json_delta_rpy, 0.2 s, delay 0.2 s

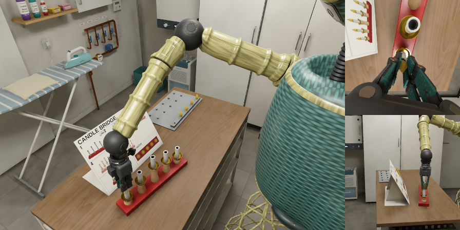R 622 309 153, 0 1 -100, -96 29 0, 15. Base. Camera 142 716 947, 42 -69 -60, -86 -51 -1

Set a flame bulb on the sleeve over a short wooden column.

{"arm": {"rotation": {"roll": 0.0, "pitch": -0.2, "yaw": -22.9}, "grip": 0.00}}
